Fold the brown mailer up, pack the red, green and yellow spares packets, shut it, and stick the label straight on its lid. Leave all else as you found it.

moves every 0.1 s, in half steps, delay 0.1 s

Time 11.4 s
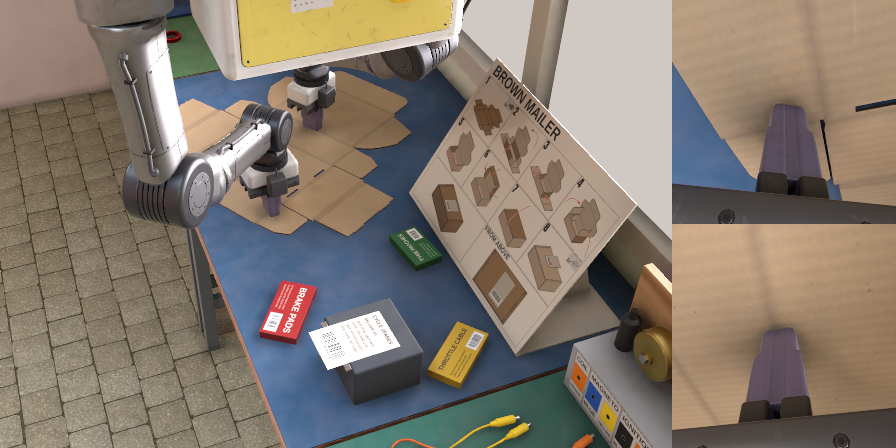C541 R487761629500600500558500582000e532679572 L471761562500600500589500546000e444689489

R468510504498482501500 L519510489499482498500
R482510501500490500500 L511510491
R494510497500496500500
hold
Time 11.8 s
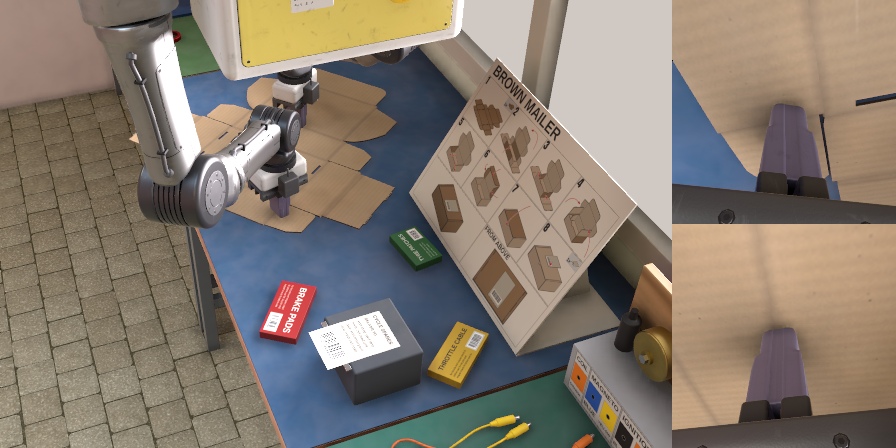C541 R479761631500600500546500589000e525674576 L474761561500600500582500558000e448689488

hold
R500494496 L504494491
R504482491500504500500 L497482495498502501500
R523482467500520500500 L467482519500518500500
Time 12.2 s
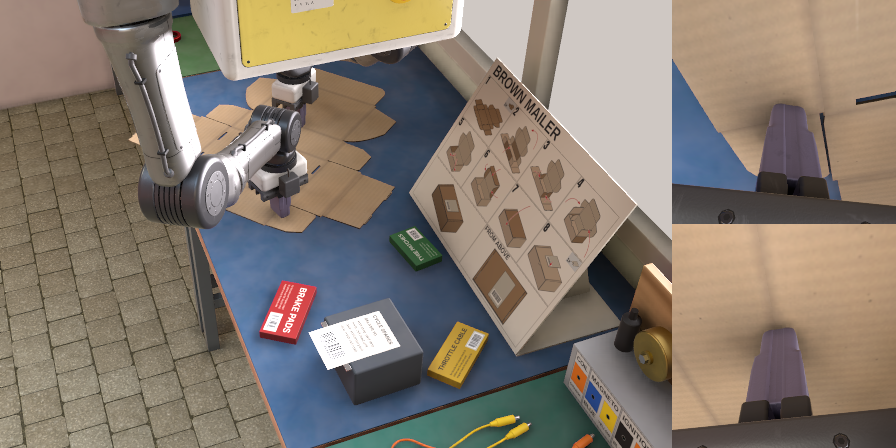C541 R479761631500600500545500589000e525675576 L475761560500600500582500558000e448689487

R543492442500538500500 L435492543500534500500
R551502423500548500500 L420500549500542500500e426500548
R553502422500550500500 L422502548500544500500e424496549
R552500425500550500500 L420500549500542500500
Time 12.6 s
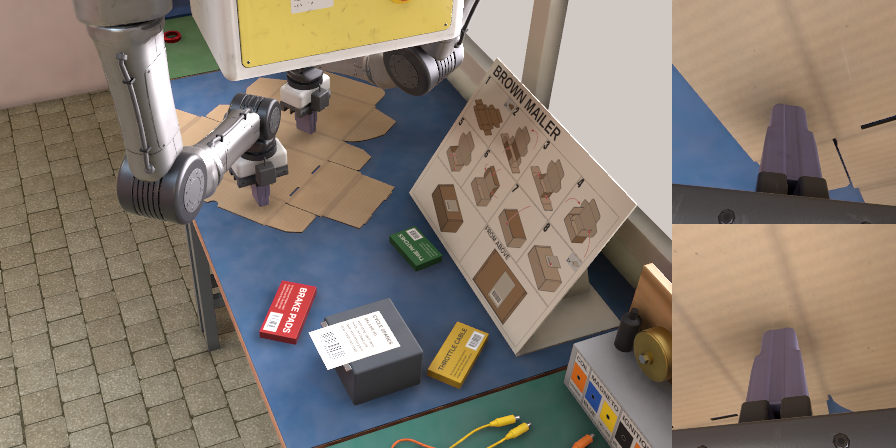C541 R486758620500600500565500576000e537683562 L463758567500600500592500539000e438689493

R552502425500550500500 L421500551500542500500
R552502425499550498500 L422500548500542500500
R550502429499546498500 L422500548500542500500
R530510456500528500500 L420500549500544500500
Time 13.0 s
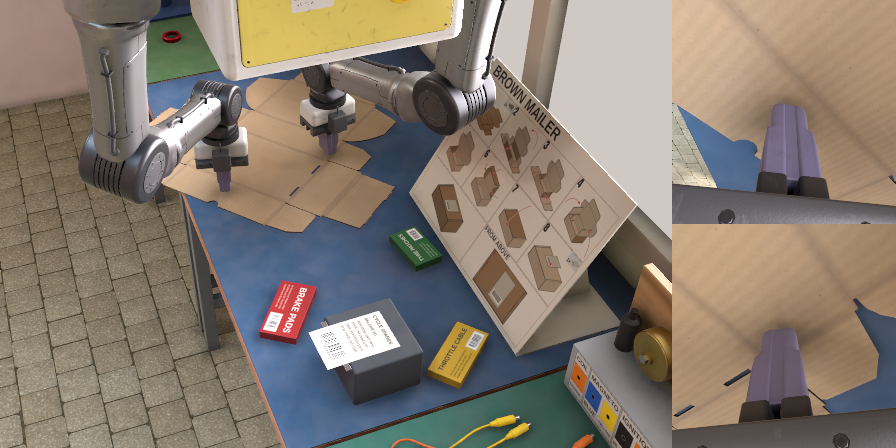C541 R498758603500600500588500547000e547689543 L446758578500600500600500507000e424687504

R510518485500510500500 L427502545500540500500
R499516503 L453508531500524500500
R501514502 L485516511
L503520498
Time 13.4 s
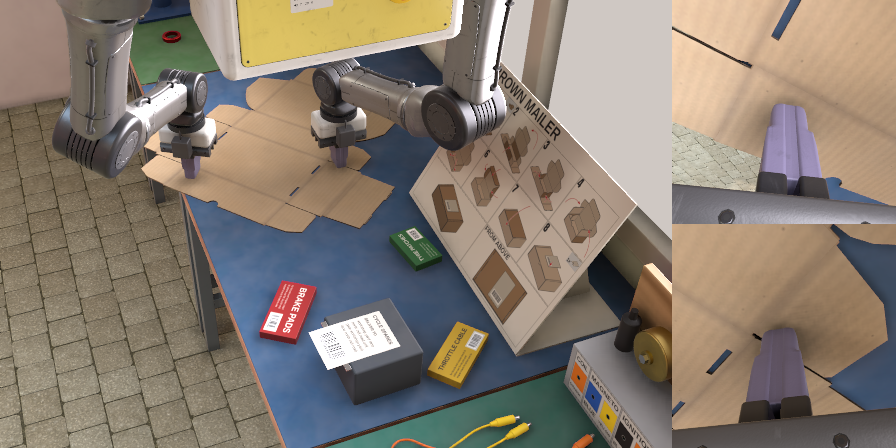C541 R501761598500600500594500535000e549689536 L431759587500600500598500480000e415683513

R503508498 L503514496
R503508505500496500500 L504508486500496500500
R501508513500492500500 L508508470500492500500
R500508525500484500500 L516510450500484500500
